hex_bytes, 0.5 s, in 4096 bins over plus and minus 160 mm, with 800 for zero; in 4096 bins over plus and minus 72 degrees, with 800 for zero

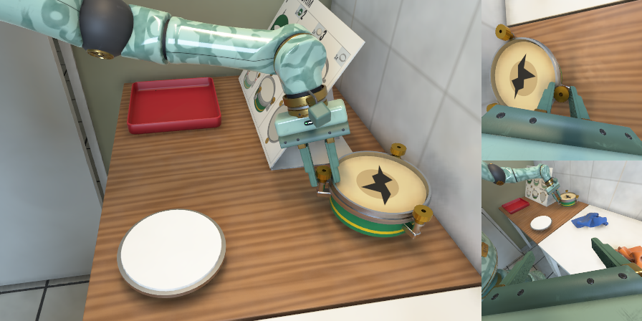R -208 228 -52, 49 47 73, 86 -11 -51, 110. L 144 422 494, 29 91 -29, -94 33 8, 27. Base. Camera 504, 0 62 79, 100 0 0

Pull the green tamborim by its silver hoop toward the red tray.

7FF8048028008008000008E195A68E800800800FFF800800800
